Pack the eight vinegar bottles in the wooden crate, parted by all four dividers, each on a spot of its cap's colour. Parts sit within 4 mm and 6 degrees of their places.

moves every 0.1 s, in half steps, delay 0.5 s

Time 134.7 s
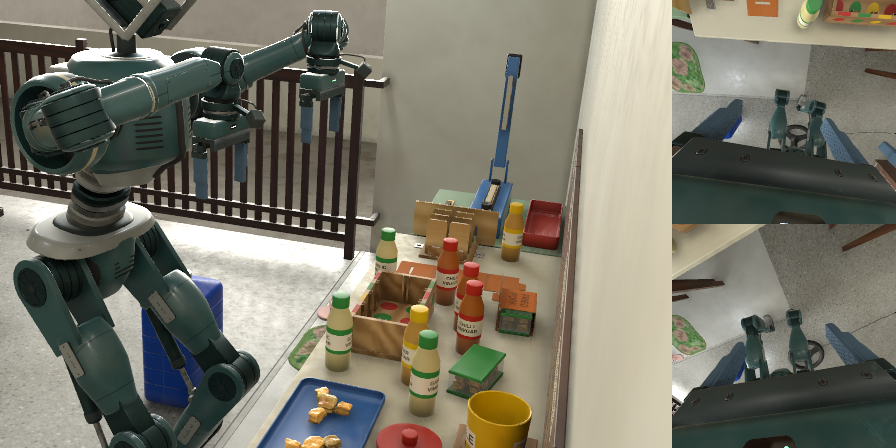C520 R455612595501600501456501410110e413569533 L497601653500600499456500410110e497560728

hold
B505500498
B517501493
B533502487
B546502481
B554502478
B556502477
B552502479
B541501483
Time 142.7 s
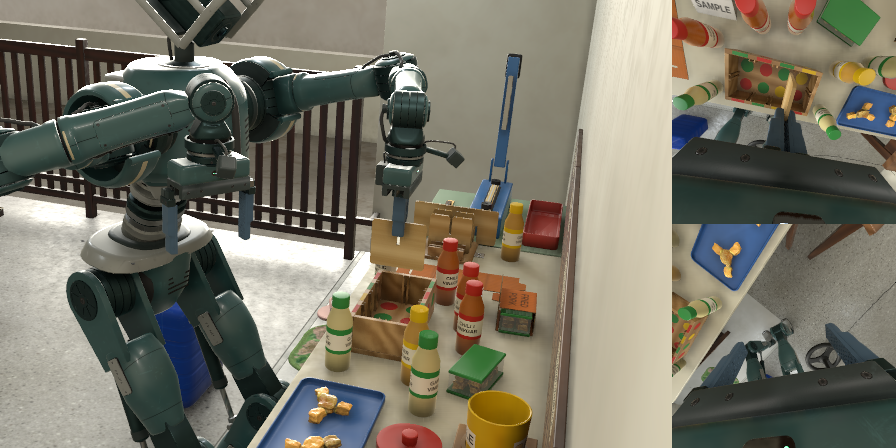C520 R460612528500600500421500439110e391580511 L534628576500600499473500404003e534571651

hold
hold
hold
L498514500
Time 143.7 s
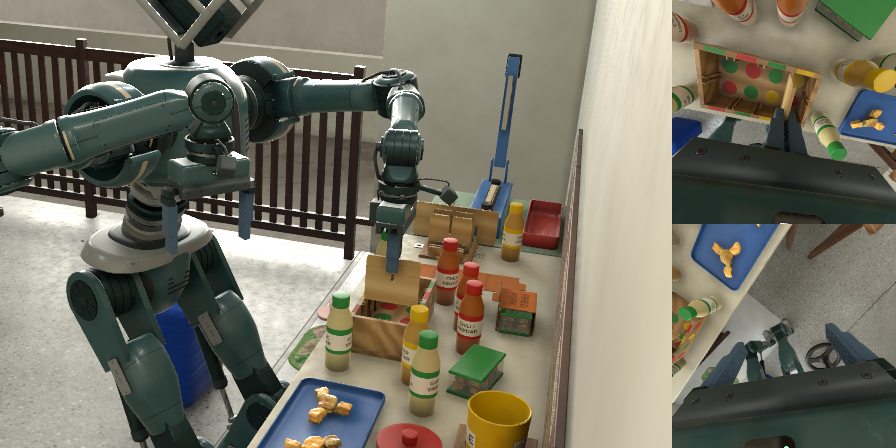C520 R461612528500600500421500439110e391580511 L533640574501600499473499404003e534577649

L498536500
L498516500500502500500
hold
L500500500
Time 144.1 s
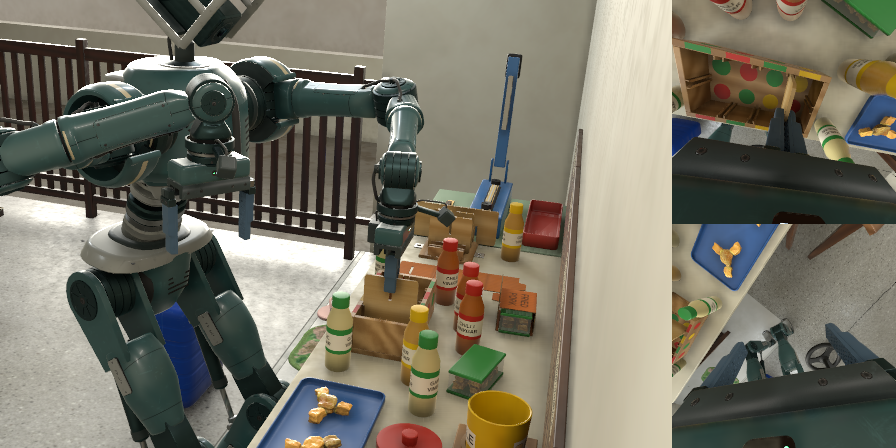C520 R461612528500600500421500439110e391580511 L533650573500600500473500404003e534581648

hold
L500500500500500500515
hold
hold
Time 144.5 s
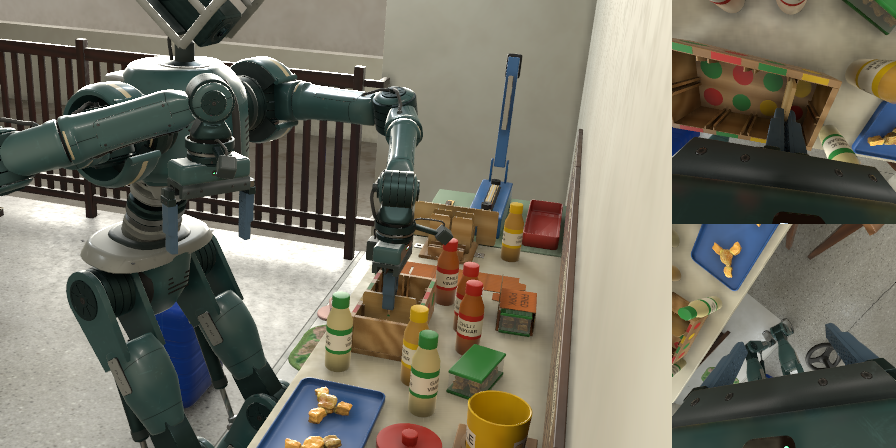C520 R461612528500600500421500439110e391580511 L533656573500600500472500404003e534585647

hold
hold
hold
L500472500
L500442500500500500506
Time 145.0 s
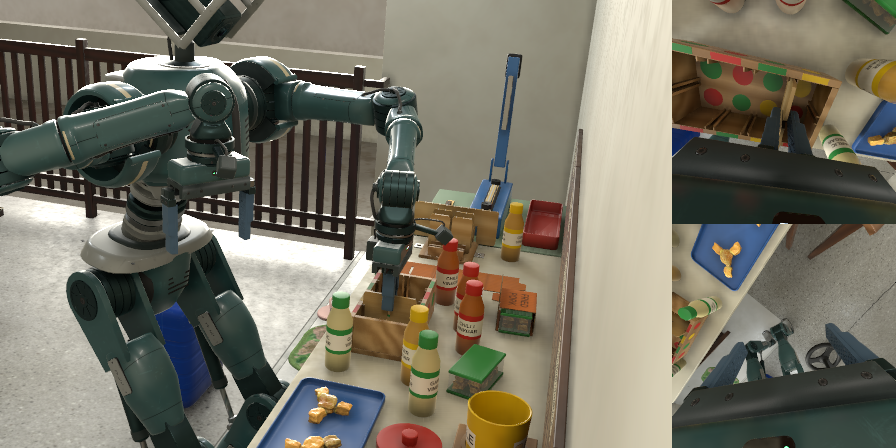C520 R461612528500600500421500439110e391580511 L533656573500600500472500404016e534585647

L502412500
L503402505
L512410526500498500500
L522430554
L530462580
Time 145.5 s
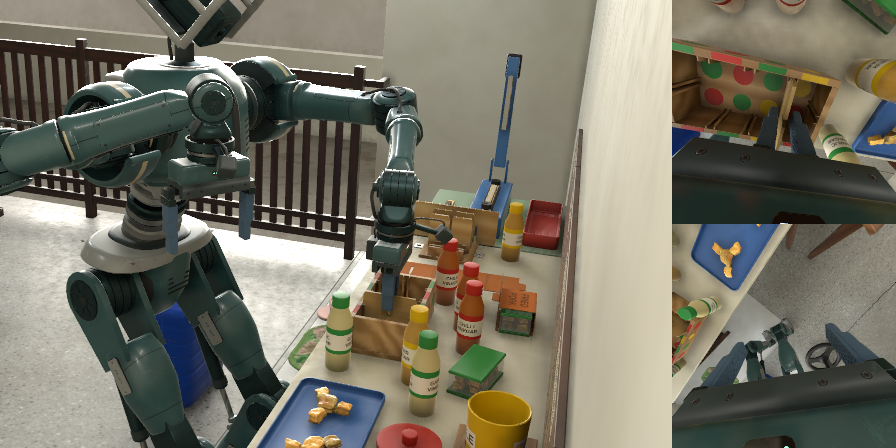C520 R461612528500600500421500439110e391580511 L533654573500600500472500404018e534584647

L535486597e527482596
L538500603
L538500603
L538502601
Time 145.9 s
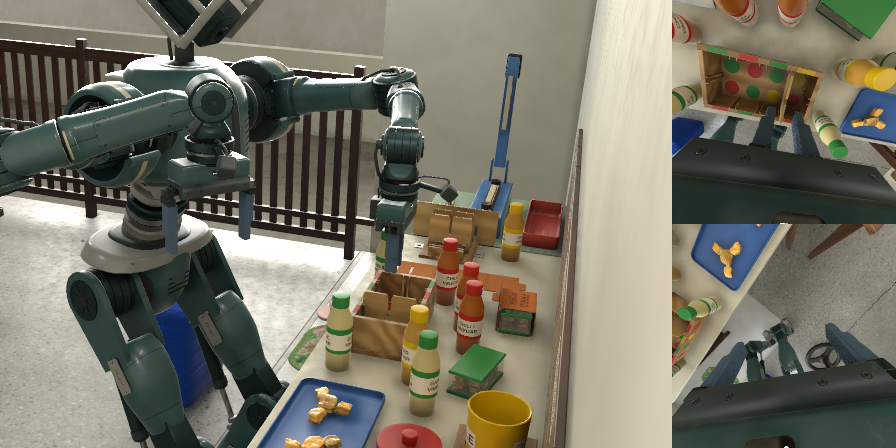C520 R460612528500600500421500439110e391580511 L534636576501600500472500404024e535575651

L538502601
L538502601
L538500601
L538500601e485506593
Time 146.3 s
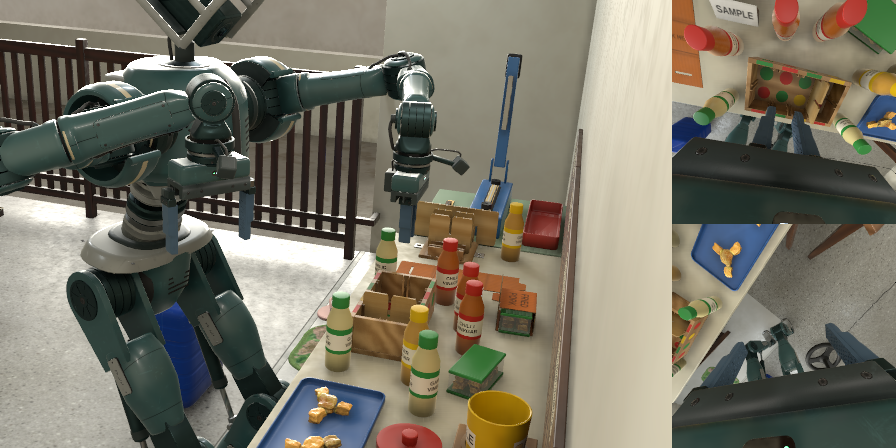C520 R461612528500600500421500439110e391580511 L541630594501600499473499404024e540571670

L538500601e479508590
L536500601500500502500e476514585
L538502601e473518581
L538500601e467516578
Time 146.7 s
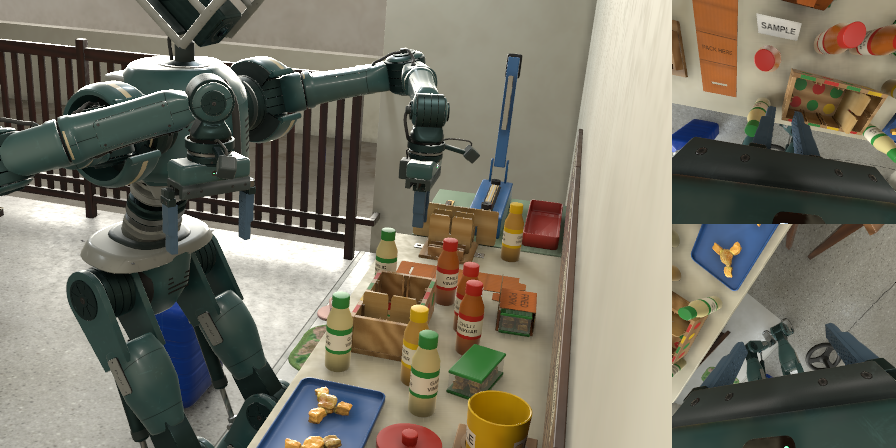C520 R461612528500600500421500439110e391580511 L549631616501600499473499404024e541573691

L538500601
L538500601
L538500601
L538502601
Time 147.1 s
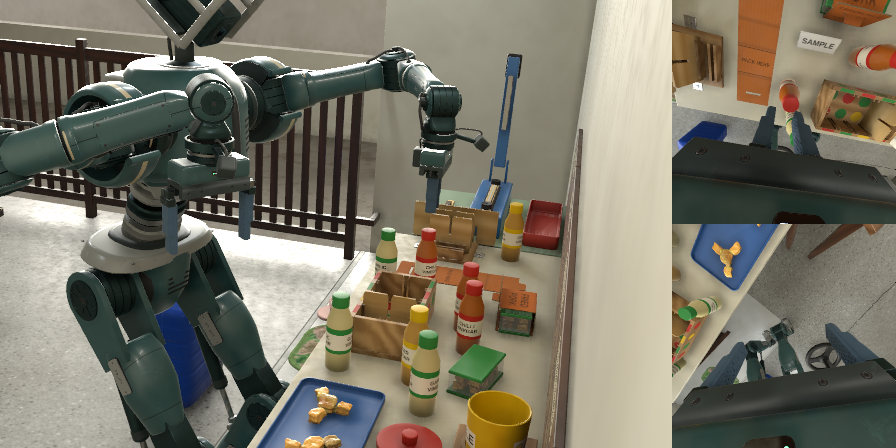C520 R461612528500600500421500439110e391580511 L557631638500600499473499404024e537575711

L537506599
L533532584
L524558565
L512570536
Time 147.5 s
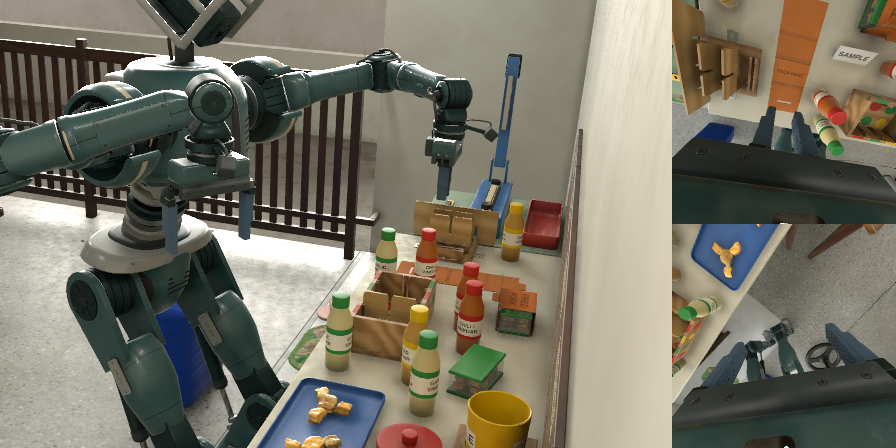C520 R460612528500600500421500439110e391580511 L565631659500600499473499404024e530579727

L504564513
L500542500
hold
hold
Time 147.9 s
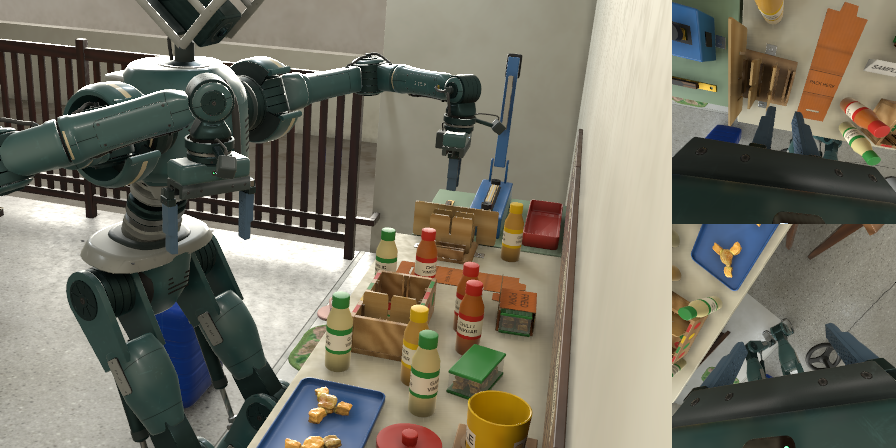C520 R460612528500600500421500439110e391580511 L572634680500600499473499404024e523584737

hold
hold
L500522500
L500544498
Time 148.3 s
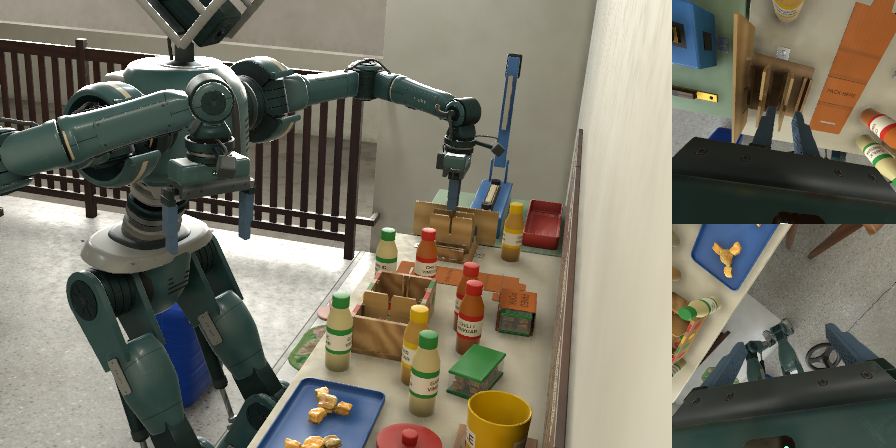C520 R461612528500600500421500439110e391580511 L574646684500600499473499404024e521587738

L500552500e503502494
L500542500500498500476e505498495
L500524500
L500512500
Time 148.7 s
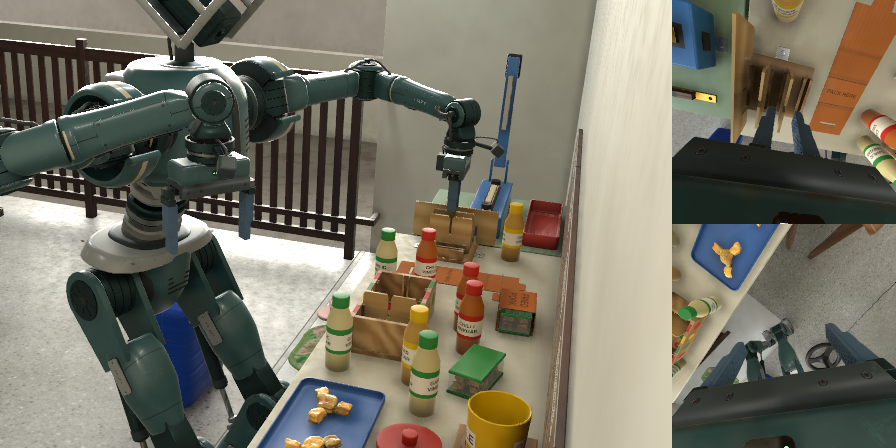C520 R461612528500600500421500439110e391580511 L574647684500600499473499404024e521587738

hold
hold
hold
hold
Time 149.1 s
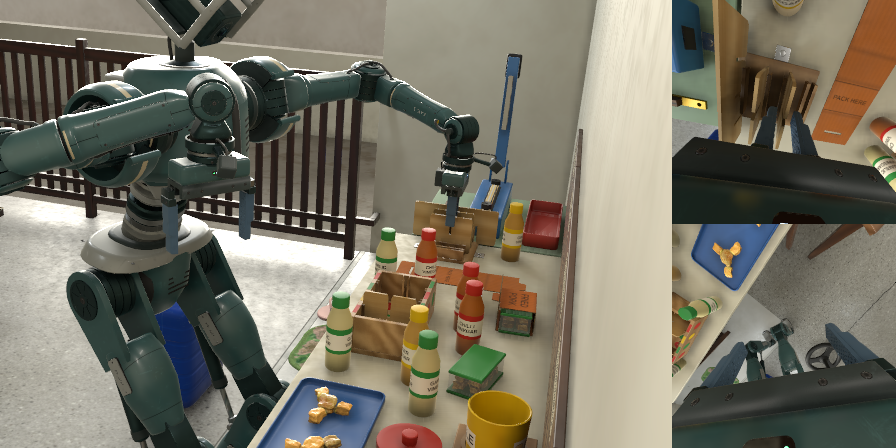C520 R461612528500600500421500439110e391580511 L574656684500600499473499404016e522587737

L500476500
L500448500
L500416498
L500400498
L501390496
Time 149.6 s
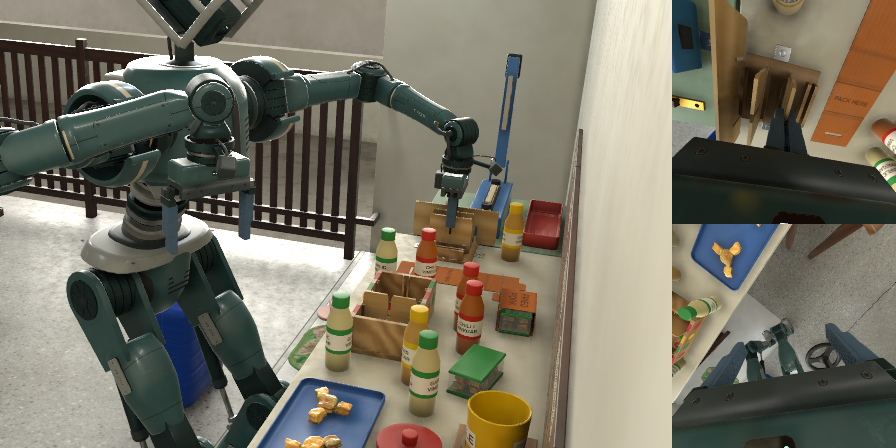C520 R461612528500600500421500439110e391580511 L574657684500600499473499404003e522587737

L497392491
L487402466
L478422438502502500500e523468469
L467452414e529466460
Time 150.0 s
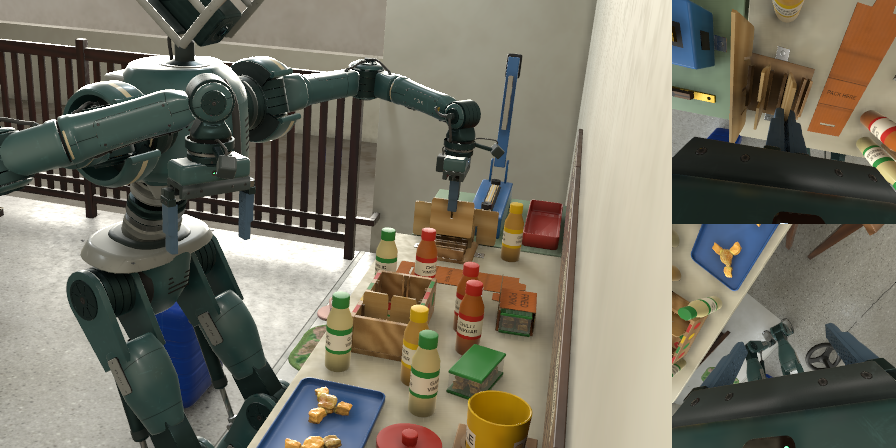C520 R461612528500600500421500439110e391580511 L574644684500600499473499404003e521586738

L462478399e532470452
L458494394e536474443
L460500394e534476441
L458500394498500500500e533476434
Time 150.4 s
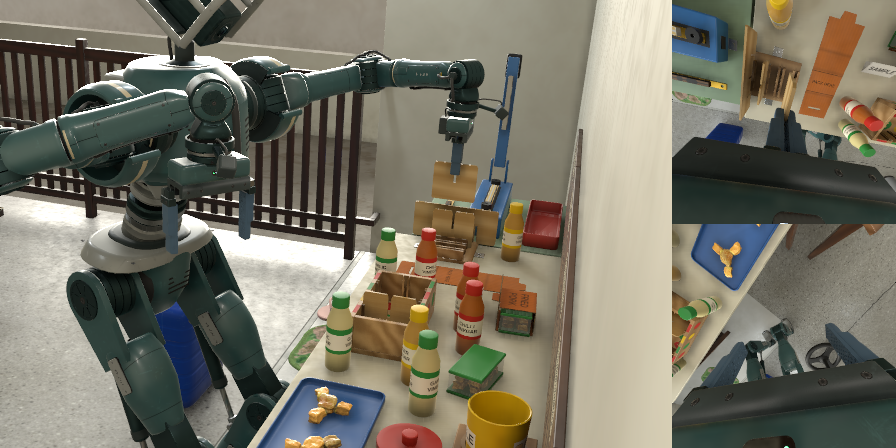C520 R461612528500600500421500439110e391580511 L572623679500600499473499404003e523582736

L458502394e530476430
L458502394
L460500394
L460500394
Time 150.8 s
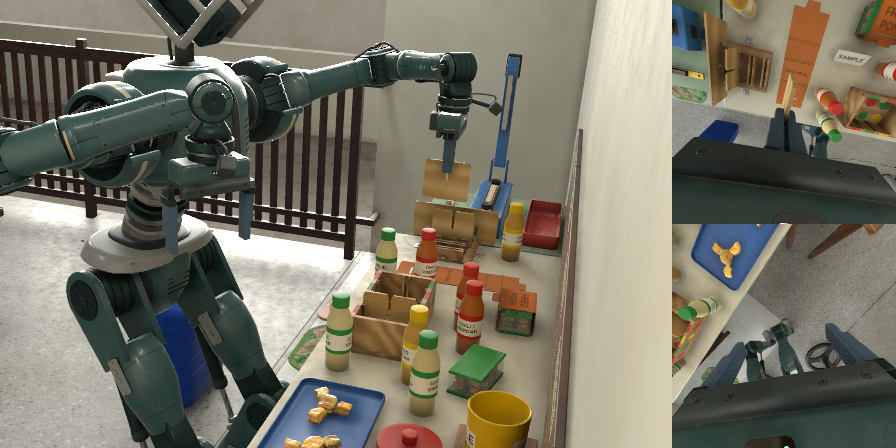C520 R461612528500600500421500439110e391580511 L564618658500600500473500404003e529576726

L460500394
L460500394e509482404
L458500394e503484403
L460500396e496484400
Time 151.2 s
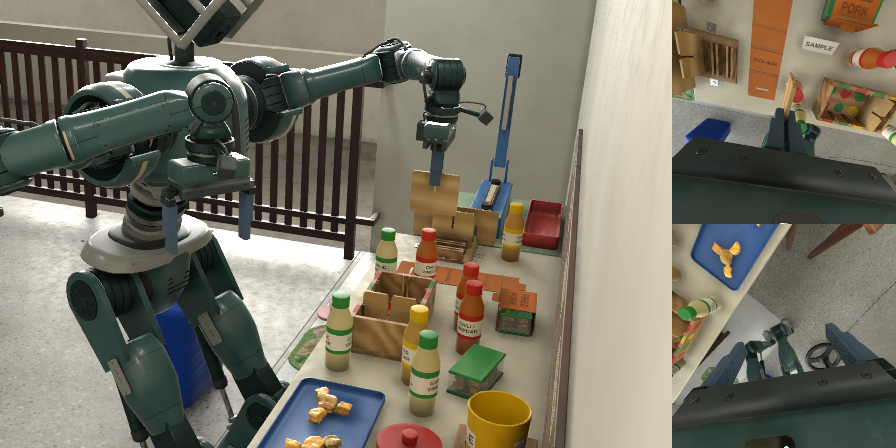C520 R461612528500600500421500439110e391580511 L555618636500600500473500404003e536571711

L460504396e492494399
L463522401e489506403
L466542411
L477560442
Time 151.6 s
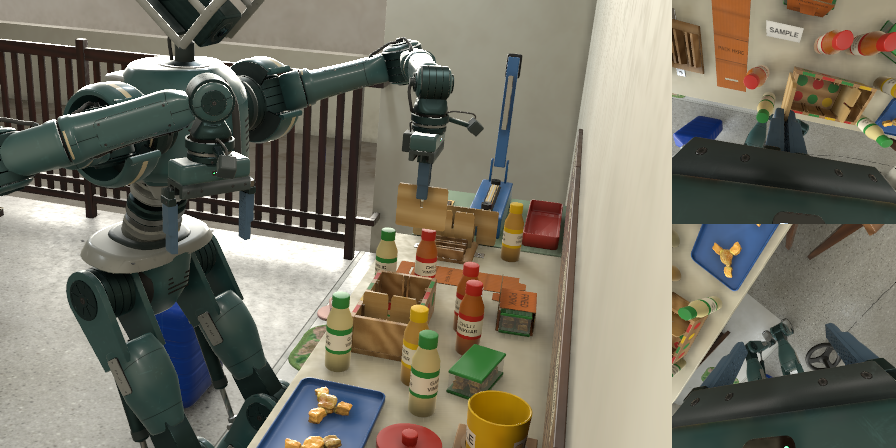C520 R461612528500600500421500439110e391580511 L547618613500600500473500404003e540567691

L488562472
L497542491498502500500
hold
hold
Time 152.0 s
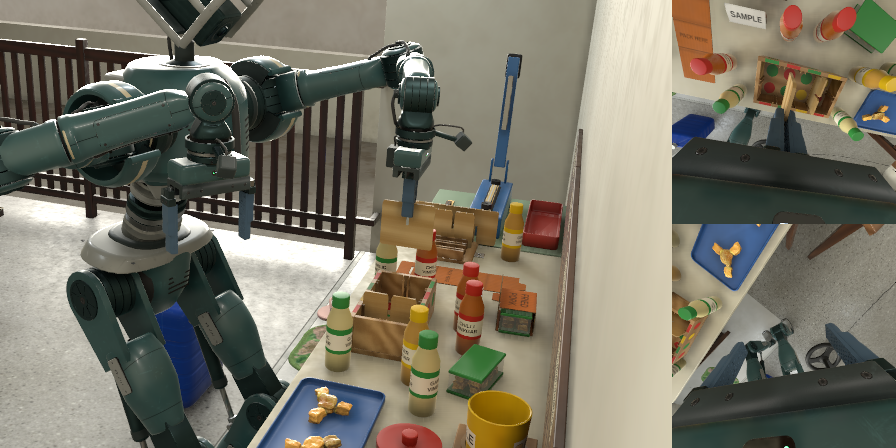C520 R461612528500600500421500439110e391580511 L539621592500600500473500404003e539566669

hold
hold
L500524500502498500500
L500546500
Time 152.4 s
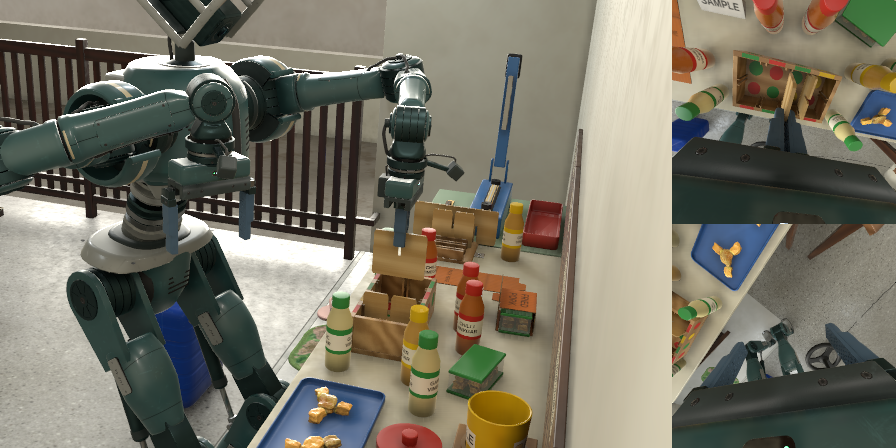C520 R461612528500600500421500439110e391580511 L536631586500600499472499404003e538571661

L500552500502498500500
L502542500
L500538500
L500542500
L500554500
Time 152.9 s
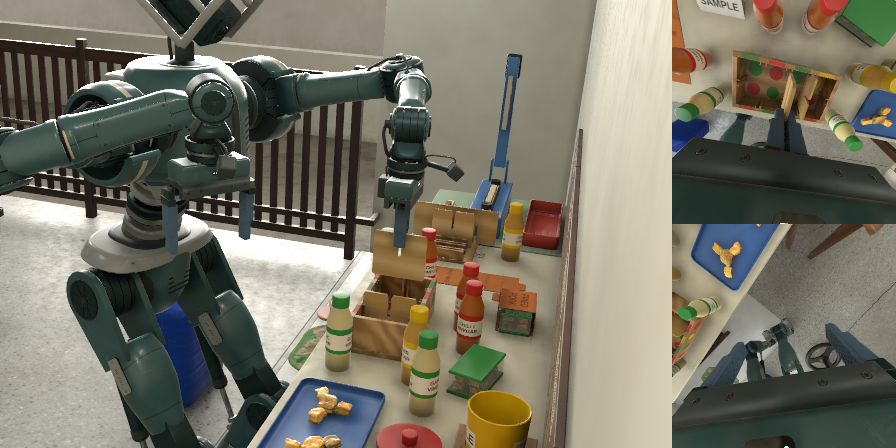C520 R460612528500600500421500439110e391580511 L536633586500600499472499404003e538572661

L500562500
L500552500
L500536500
L500518500
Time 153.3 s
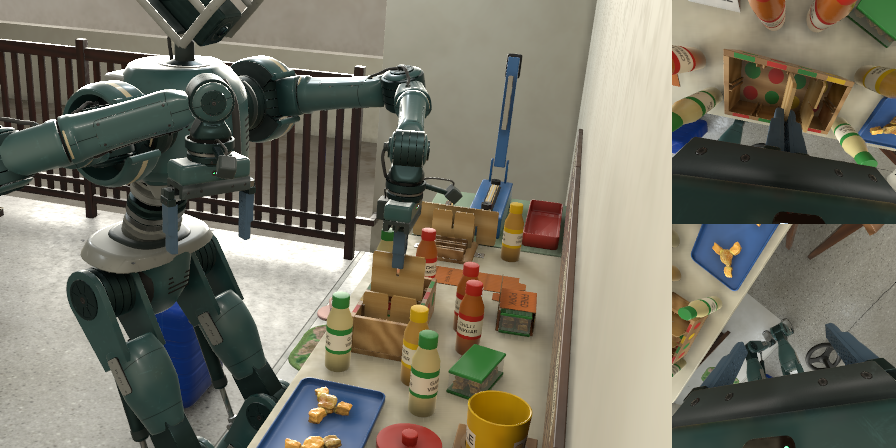C520 R461612528500600500421500439110e391580511 L536643586500600500473500404003e539577660

hold
hold
L500500500500500500515
hold
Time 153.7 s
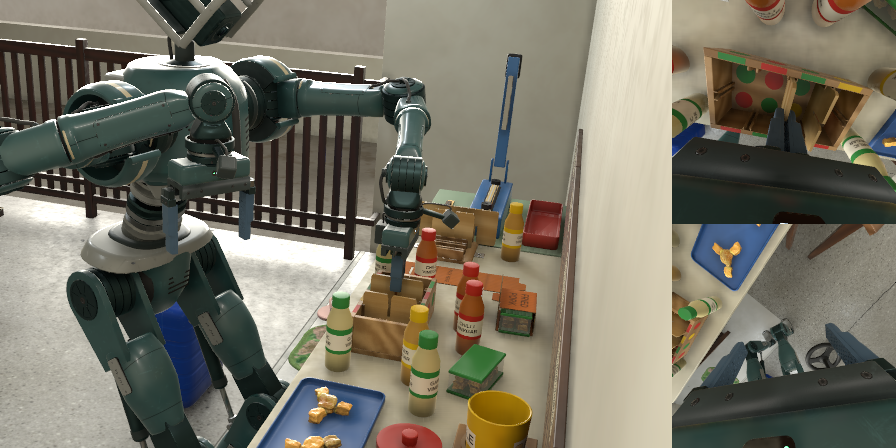C520 R461612528500600500421500439110e391580511 L537654586500600500473500404003e539583659

hold
hold
hold
hold
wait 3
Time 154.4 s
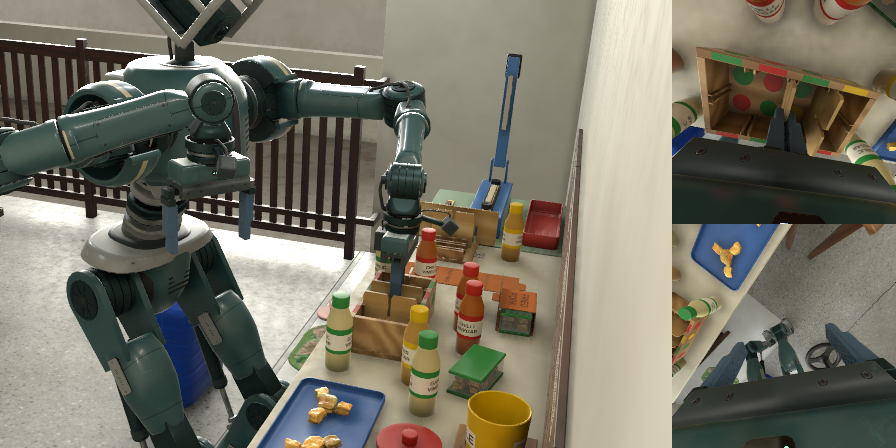C520 R461612528500600500421500439110e391580511 L537656586500600500473500404003e539584658

hold
L500470500500500500506e499480504
L500436500e497460504
L500406500
L501398506
L513410532
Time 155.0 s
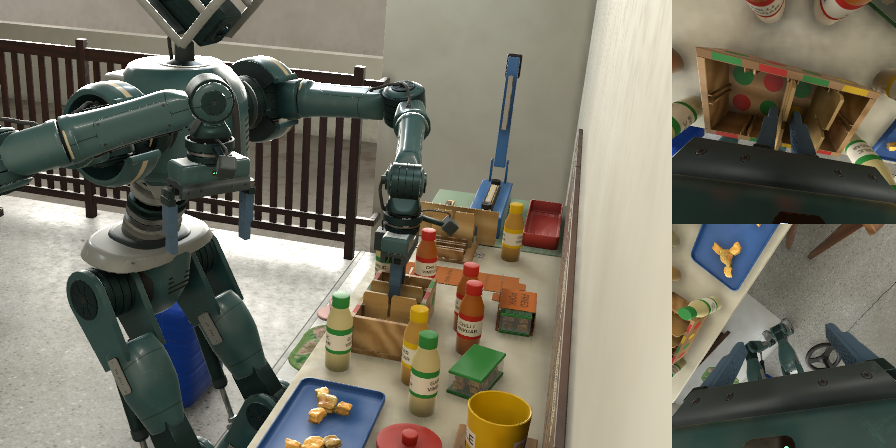C520 R461612528500600500421500439110e391580511 L537656586500600500473500404018e539584659

L526438567
L536470593
L540490604
L541500608500500500500e507502608
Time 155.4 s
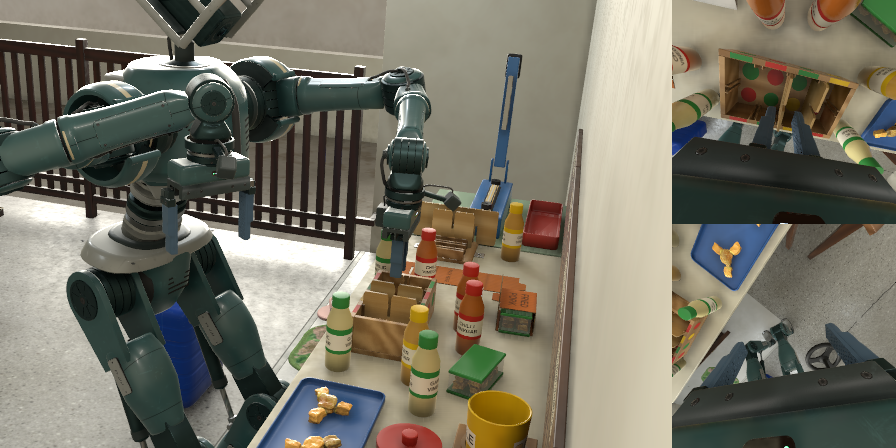C520 R460612528500600500421500439110e391580511 L536642586500600500473500404024e539577660

L541500608e499502607
L539502608e491504604
L539502608
L539500608
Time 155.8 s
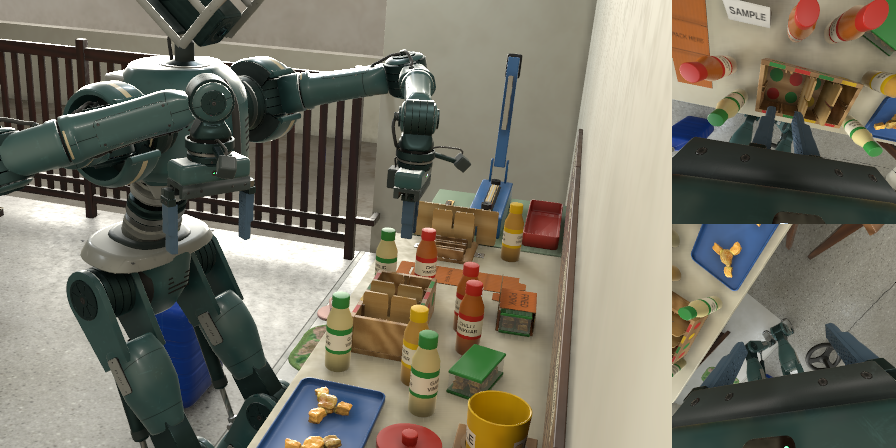C520 R461612528500600500421500439110e391580511 L542631601500600500473500404024e541571673

L539500608
L539500608
L541500608
L542500606500500500500
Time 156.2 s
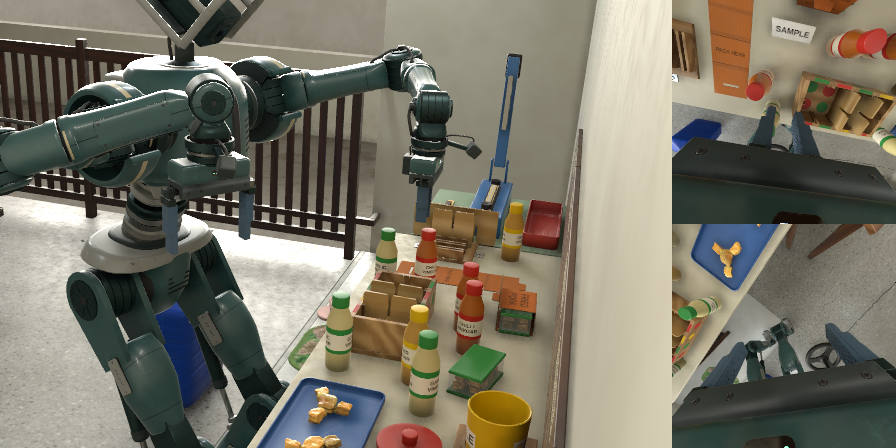C520 R461612528500600500421500439110e391580511 L551631623500600499473499404024e541572695

L542500606e461516569
L540500606
L539500608
L539502608
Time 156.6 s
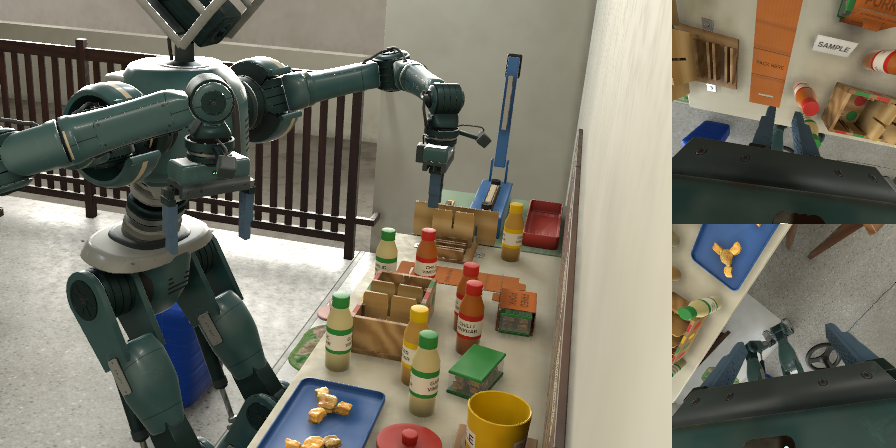C520 R461612528500600500421500439110e391580511 L559631646500600499473500404024e535576716

L540506604
L536530593
L528554575
L515570543
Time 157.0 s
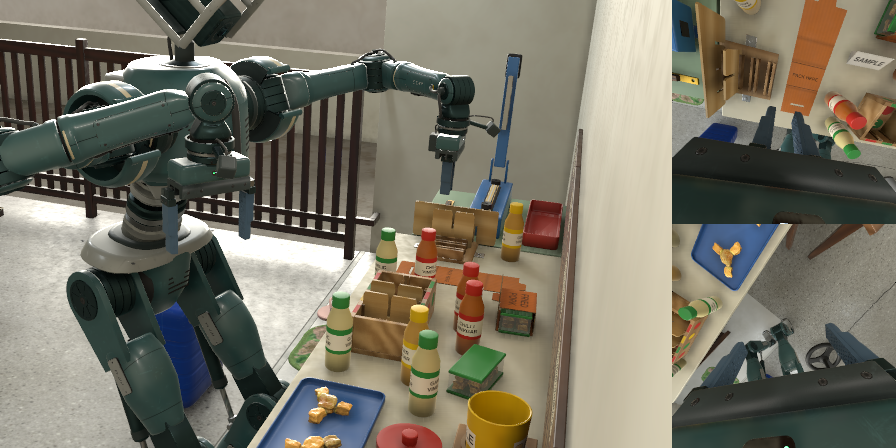C520 R461612528500600500421500439110e391580511 L567631669500600499473499404024e527580731

L506570515
L500544500500502500500
hold
hold
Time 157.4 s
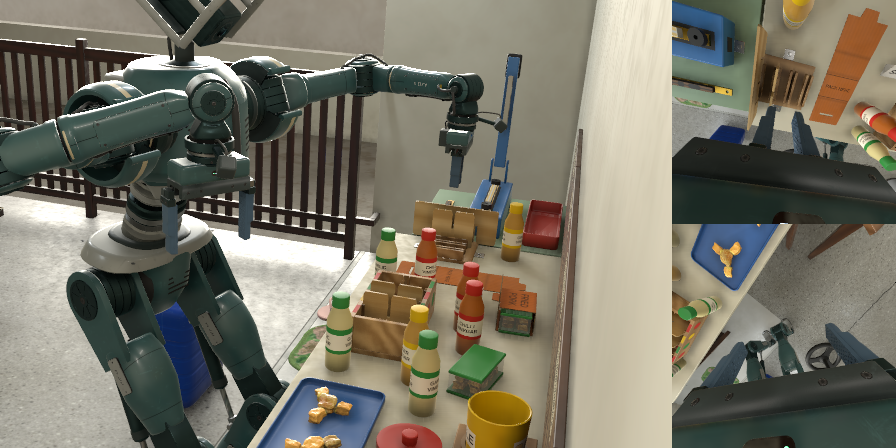C520 R460612528500600500421500439110e391580511 L575635690500600499473499404024e520585740

hold
hold
L500524498
L500546498
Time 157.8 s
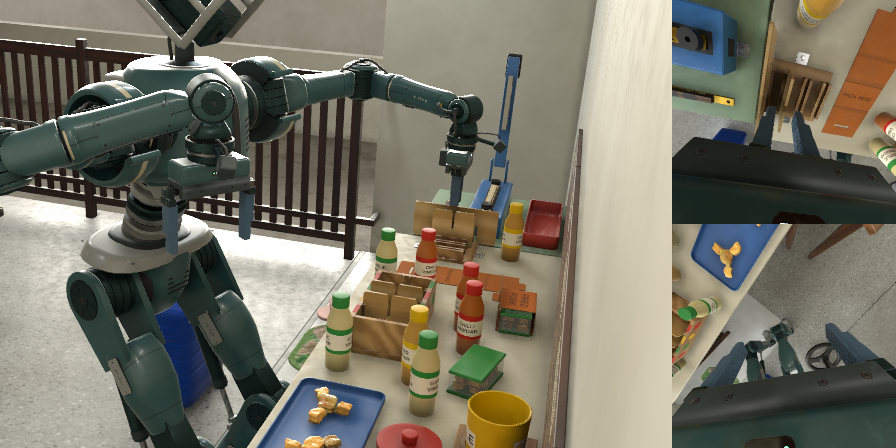C520 R461612528500600500421500439110e391580511 L576646693500600499472499404024e518587741

L500552500500498500500
L502542500500498498476
L500526500
L500512500
hold
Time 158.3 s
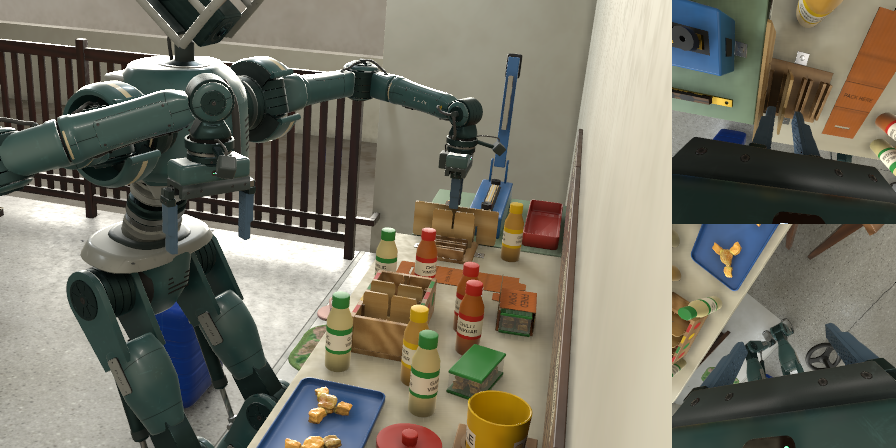C520 R460612528500600500421500439110e391580511 L576649693500600499472499404024e518587741

hold
hold
hold
hold
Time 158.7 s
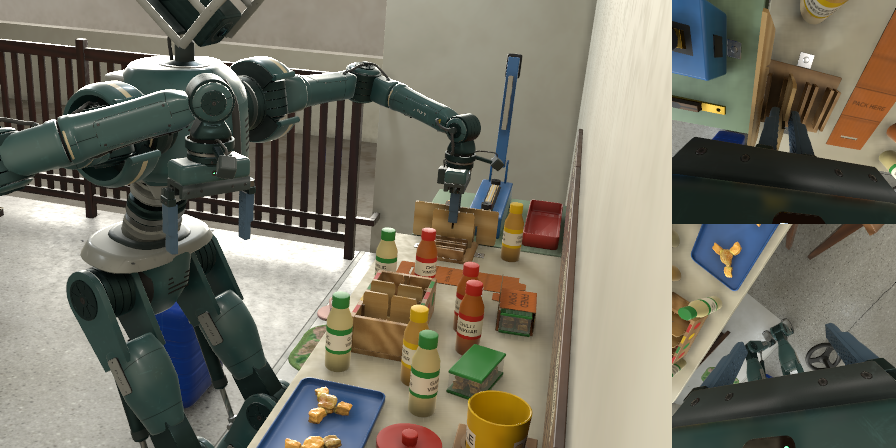C520 R461612528500600500421500439110e391580511 L577657693501600500473500404010e519588740

L500476500
L500448500
L500420498
L500404498
L501392496e501480496
L499392492e505478493
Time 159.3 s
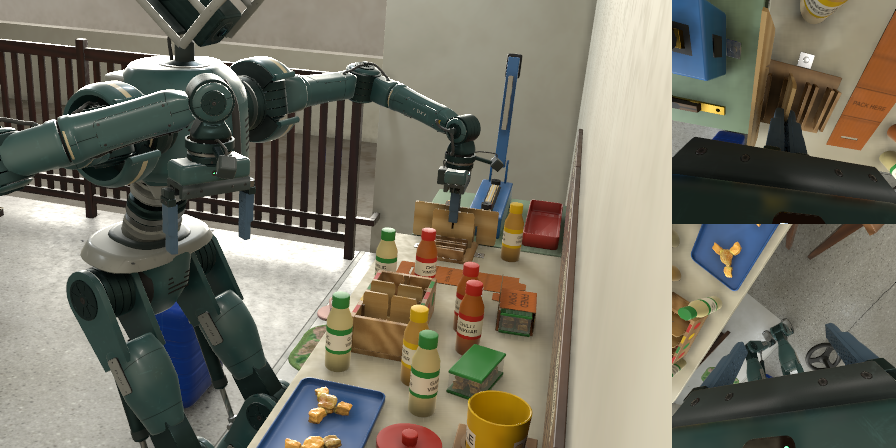C520 R461612528500600500421500439110e391580511 L577657693501600500473500404003e519589740

L491404468e515472482
L479422444
L469448418
L463474405
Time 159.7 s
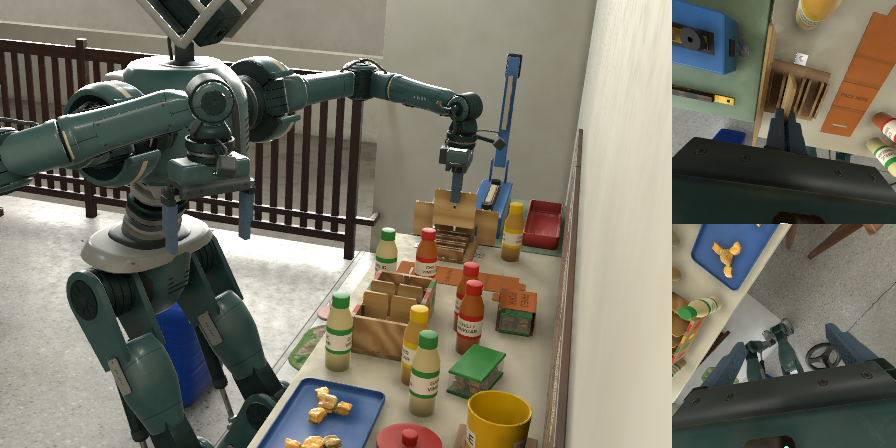C520 R461612528500600500421500439110e391580511 L576642693501600499473500404003e518587741

L460492396
L460498396
L458502396
L460502396
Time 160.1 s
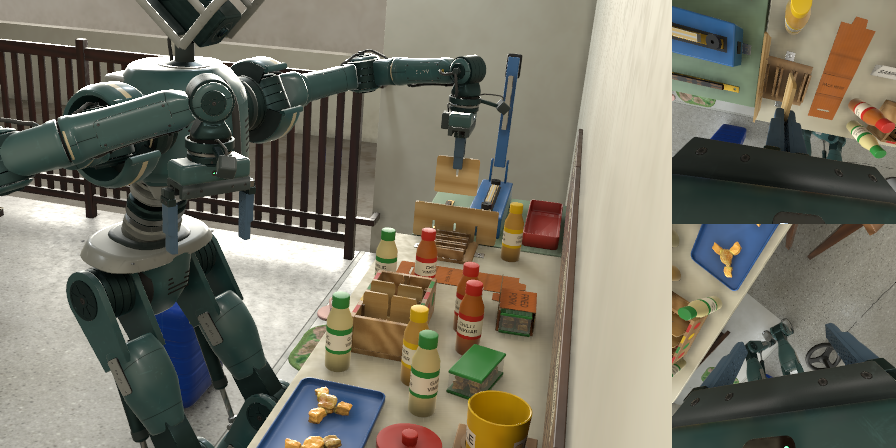C520 R461612528500600500421500439110e391580511 L574622687501600499473500404003e521582738

L460502394e533474434
L460500396e530470428
L460498396e527472423
L460500396e523476421
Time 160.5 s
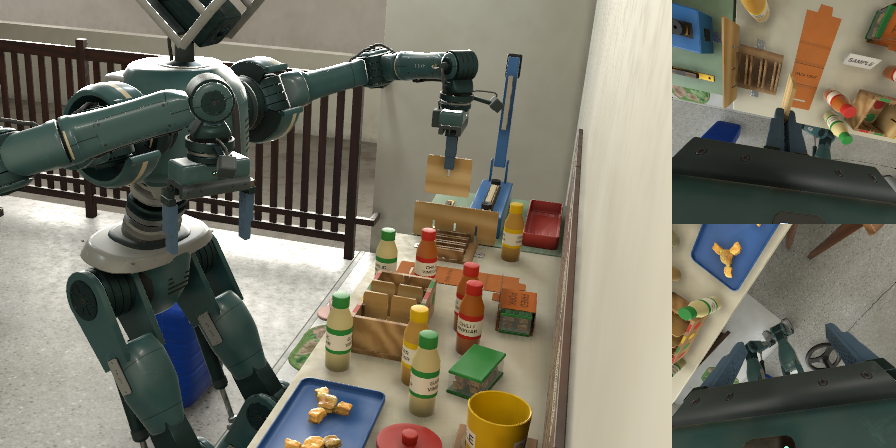C520 R461612528500600500421500439110e391580511 L566618666501600500473500404003e528577729

L460500396
L460500396
L460500396
L460506396
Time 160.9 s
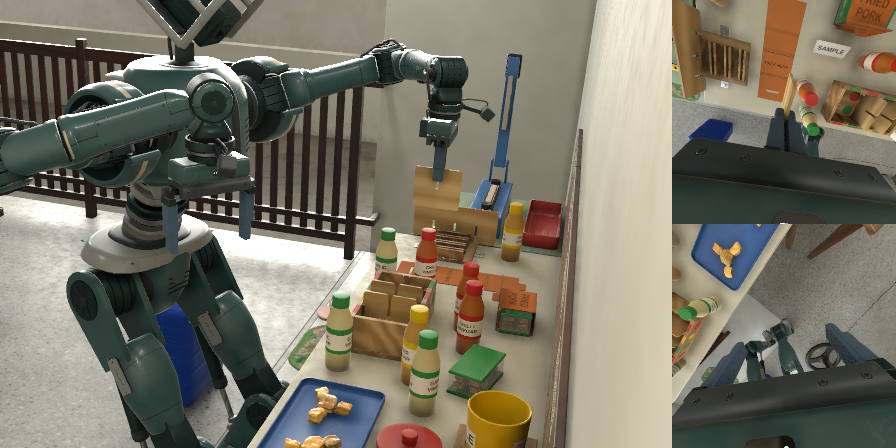C520 R461612528500600500421500439110e391580511 L558618644501600500473500404003e535571715

L463524403
L467544416498502500500e499506421
L479558444e500516447
L490560472
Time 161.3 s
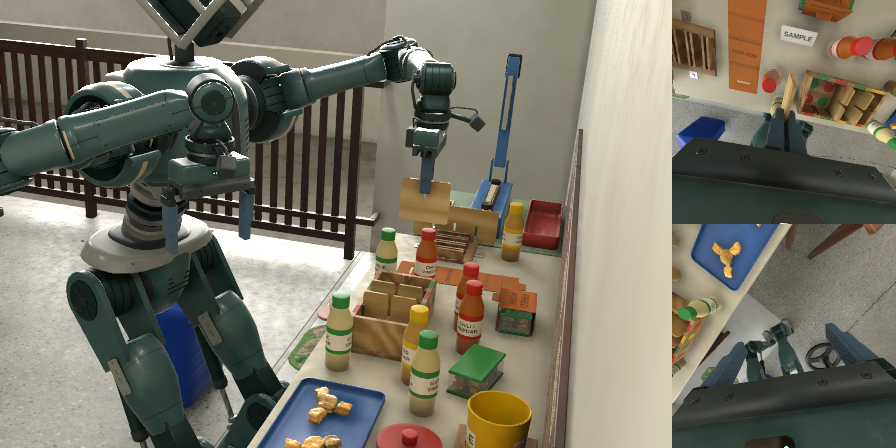C520 R461612528500600500421500439110e391580511 L549618622500600500473500404003e539567696

L497542491
hold
hold
hold
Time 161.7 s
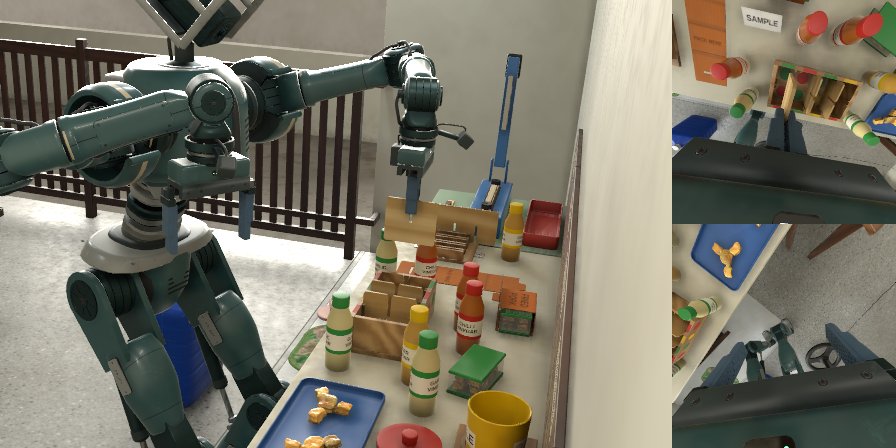C520 R461612528500600500421500439110e391580511 L541623601500600500473500404003e540567677

hold
hold
L500522502
L499546504
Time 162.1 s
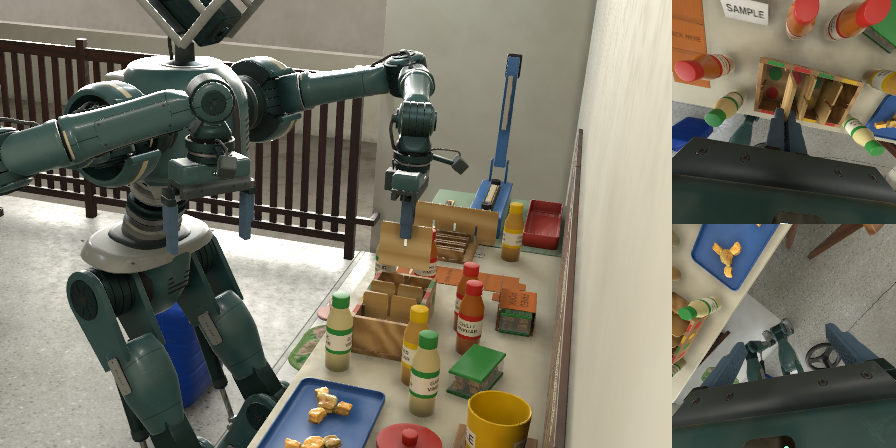C520 R461612528500600500421500439110e391580511 L540632598500600499472499404003e541571673

L499552504
L500544502500498500500
L500538500
L500542500
L500552500
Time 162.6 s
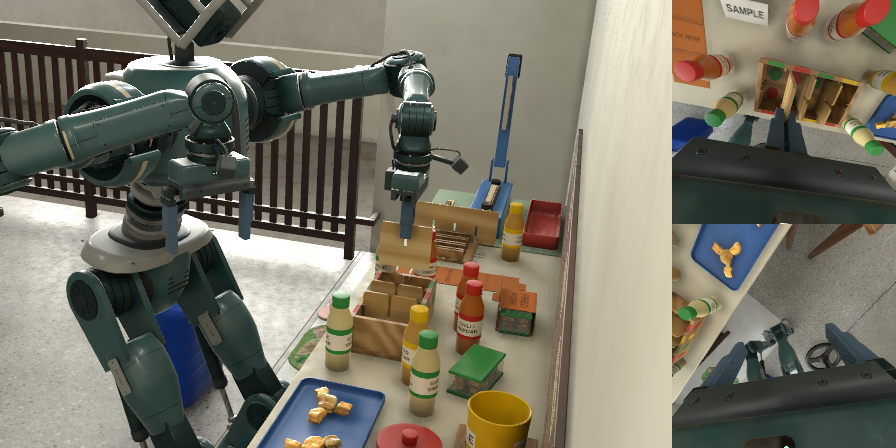C520 R460612528500600500421500439110e391580511 L540633598500600499472499404003e541571673

L500562500
L500554500
L500536500
L500518500
